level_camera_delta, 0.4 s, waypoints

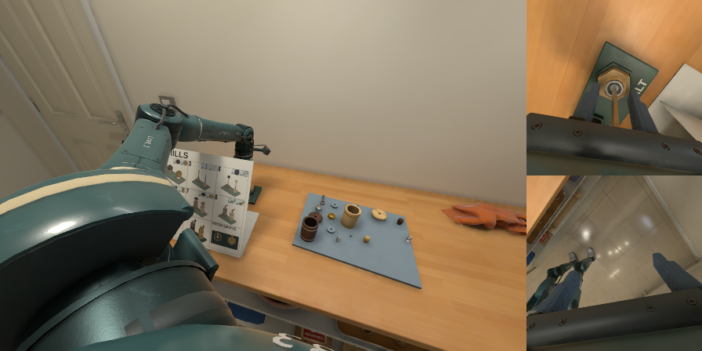R 636 187 -239, 0 100 0, 68 0 -73, 110. L -69 494 619, 1 100 -1, -4 -1 -100, 42. Base. Head 47 37. Camera 1441, 0 60 80, 100 0 0

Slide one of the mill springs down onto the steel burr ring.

R500500500 L508412494500498500500 B500500500 E500500
